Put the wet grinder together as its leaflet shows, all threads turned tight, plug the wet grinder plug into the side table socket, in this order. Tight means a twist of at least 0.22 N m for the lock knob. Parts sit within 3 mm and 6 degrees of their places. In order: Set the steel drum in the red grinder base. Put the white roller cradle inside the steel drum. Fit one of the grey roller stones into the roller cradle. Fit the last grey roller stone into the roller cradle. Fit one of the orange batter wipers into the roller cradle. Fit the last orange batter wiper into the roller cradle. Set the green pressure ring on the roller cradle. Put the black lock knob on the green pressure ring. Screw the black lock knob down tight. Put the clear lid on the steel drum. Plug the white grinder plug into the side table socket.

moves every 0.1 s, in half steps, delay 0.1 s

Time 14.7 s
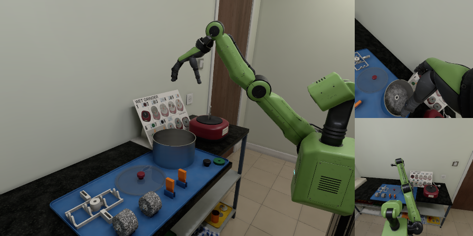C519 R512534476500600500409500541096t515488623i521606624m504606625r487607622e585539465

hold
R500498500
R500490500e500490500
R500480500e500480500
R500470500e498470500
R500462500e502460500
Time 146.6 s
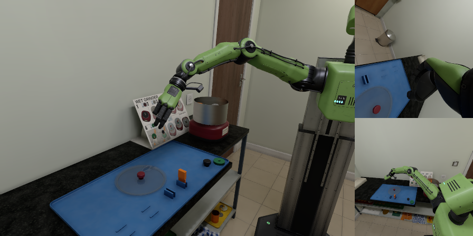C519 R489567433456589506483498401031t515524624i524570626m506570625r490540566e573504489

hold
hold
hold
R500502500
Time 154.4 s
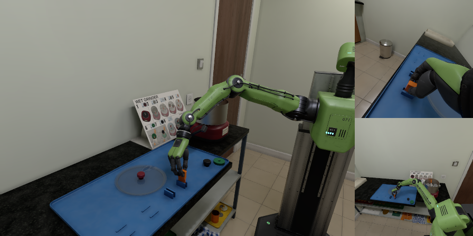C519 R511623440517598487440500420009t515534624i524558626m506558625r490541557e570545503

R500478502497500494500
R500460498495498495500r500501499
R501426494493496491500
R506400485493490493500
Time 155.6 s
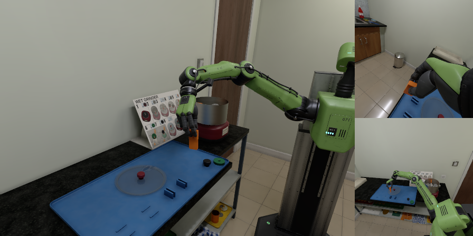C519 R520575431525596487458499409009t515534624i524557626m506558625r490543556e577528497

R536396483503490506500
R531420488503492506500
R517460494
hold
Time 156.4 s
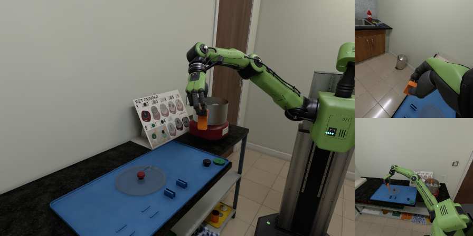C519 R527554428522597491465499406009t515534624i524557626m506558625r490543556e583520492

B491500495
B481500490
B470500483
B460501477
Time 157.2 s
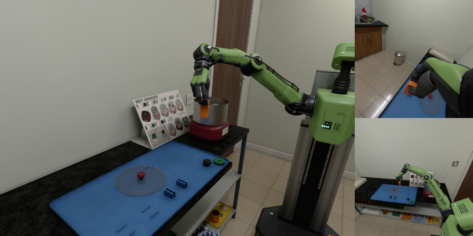C519 R533554468521597489455500410009t515534624i524557626m506558625r490543556e594521522

B431502465
B429503463
B429503463
B431502464
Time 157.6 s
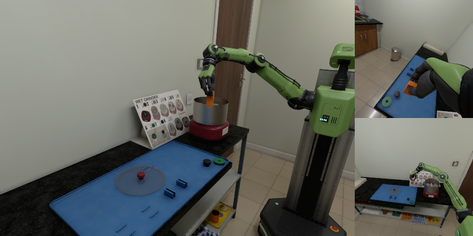C519 R546553511520597486446499416009t515534624i524557626m506558625r490543556e612520558

B435502467
B440502469
B447502472
B454501477
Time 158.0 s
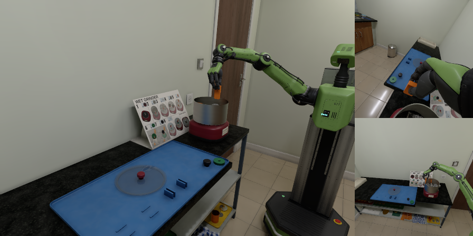C519 R561553548518597484438498421009t515534624i524557626m506558625r490543556e632520590

B463501482
R499502492 B473501486
B484501491
B493500497
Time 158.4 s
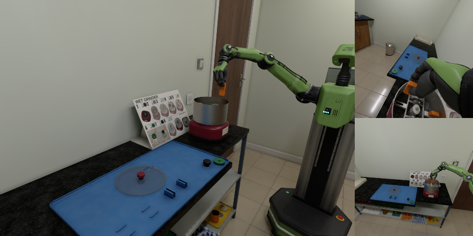C519 R571553568517597483434498425009t515534624i524557626m506558625r490543556e645520608

hold
hold
hold
hold
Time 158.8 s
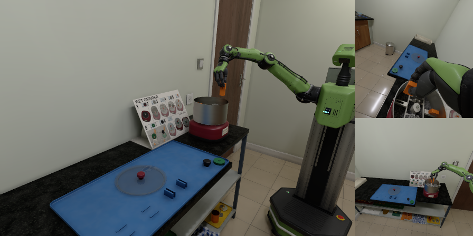C519 R571554568517597483434499425009t515534624i524557626m506558625r490543556e647520609

R507522491503496496500
R512548482505492493500
R508572483505490495500
R503582494502490498500
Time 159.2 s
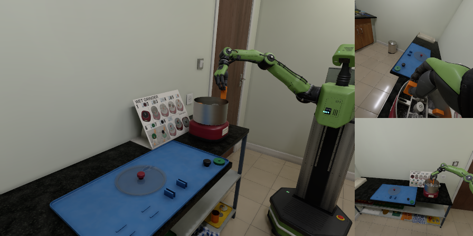C519 R573560566521597486437502422009t515534624i524557626m506558625r490543556e646521609

R500590500500492500500
R500586502
R500554500500498500500
R502518498
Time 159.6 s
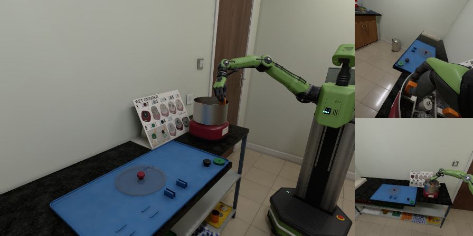C519 R573578566522597488441503420009t515534624i524557626m506558625r490543556e644525612

hold
hold
hold
hold
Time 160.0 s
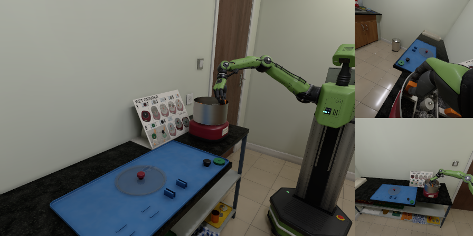C519 R573579566522597488441503419009t515534624i524557626m506558625r490543556e644525612

R500500500
hold
hold
R498500500
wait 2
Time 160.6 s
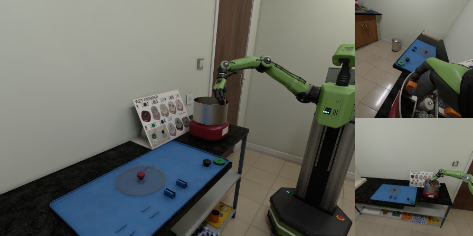C519 R573579566522597488441503420009t515534624i524557626m506558625r490543556e644526612

hold
R500498498
R500500496502502500500
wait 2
R502498500500500500500
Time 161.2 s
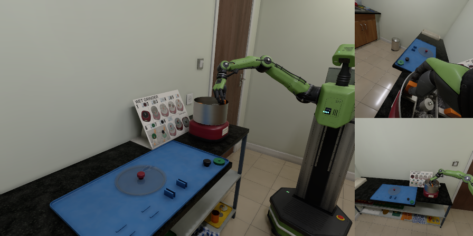C519 R573579565522597488440504420009t515534624i524557626m506558625r490543556e644525612

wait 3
R500500500
hold
R500502500
hold
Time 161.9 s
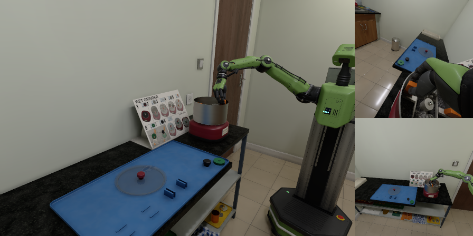C519 R573579565522597488440504420009t515534624i524557626m506558625r490543556e644525612

R502504500
R502504500e500506500
R500506500e500508500
R500506500e500508500
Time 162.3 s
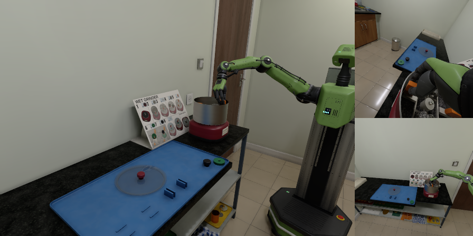C519 R573580565522597488440504420009t515534624i524557626m506558625r490543556e644526612

R500506500e500508500
R502506500e500508500
R502506500e500508500
R500508498e500508500
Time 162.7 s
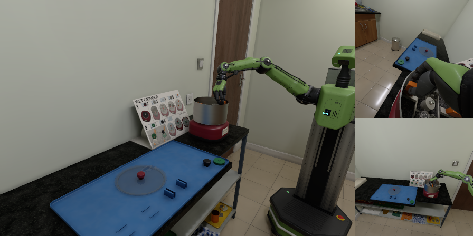C519 R573581565522597488440504420009t515534624i524557626m506558625r490543556e644528612

R500510500e500510500
R500510500e500510500
R502510500e500510500
R502510500e500510500
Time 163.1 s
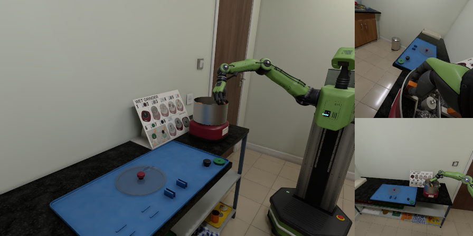C519 R573583565522597488440504420009t515534624i524557626m506558625r490543556e644530612

R502510500i499493498m500495499e500512500
R500510500e500512500
R500510500e500510500
R500510500e500510500
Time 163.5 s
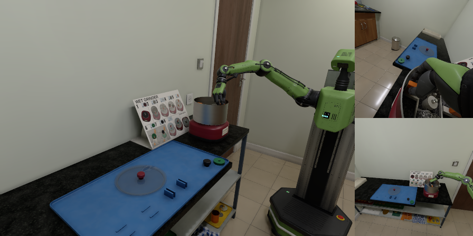C519 R573585565522597488440504420009t515534624i524558626m506559626r490543556e644532612

R502510500e500510500
R502510500e500512500
R502510500e500510500
R502510498e500510500
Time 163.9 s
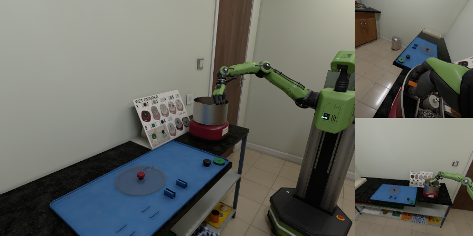C519 R573588565522597488440504420009t515534624i524558626m506559626r490543556e644534612

R502508498e500508500
R500508500e500508500
R500506500e500508500
R502508500
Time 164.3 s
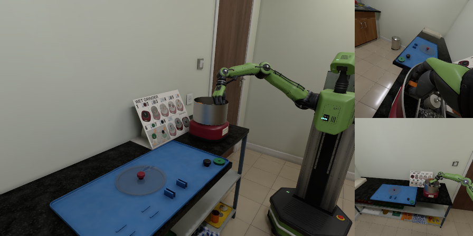C519 R573589565522597488440504420009t515534624i524558626m506559626r490543556e644536611

R502506500
R502506500e500506502
Rt501513496m499494497
R500504500
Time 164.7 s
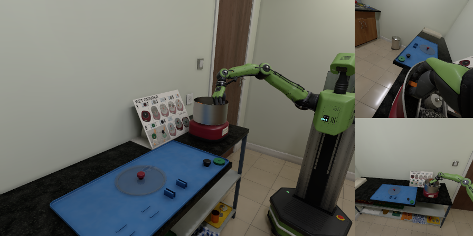C519 R573591565522597488440504420009t515534624i524558626m506558626r490543556e644537612

R500502500
hold
hold
R500502500
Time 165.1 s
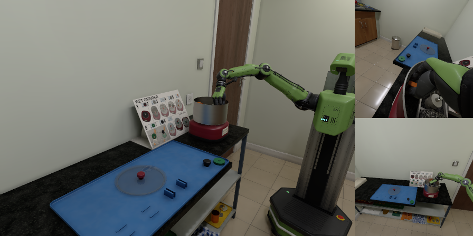C519 R573591565522597488440504420009t515534624i524558626m505558625r490543556e644538612

hold
hold
Rt501512496m500496498
R500498500t500505499i500497499m500498499
R500486500t500499500i500501500m500501500
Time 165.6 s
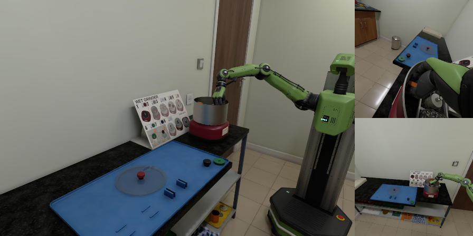C519 R573591565522597488440504420009t515534624i524558626m505558625r490543556e644538612

R500470500t500498500i500502500m500502500
R502446498500502500500t500497500i500503500m500503500
R502426500498504500500t500497500i500504500m500504500
R504416501498504502500t500494500i500509500m500507500r500499503
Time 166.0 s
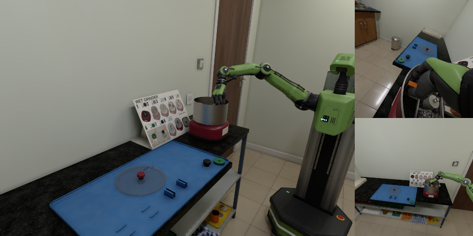C519 R573585565522597488440504420014t514531625i524560626m506561625r490543556e645536610

R506420501498504502500t500496500r500498506
R507438495499500506500i499504499r500497507
R507460491499496508500t501500500m501501500r500499506
R503480492r500500504
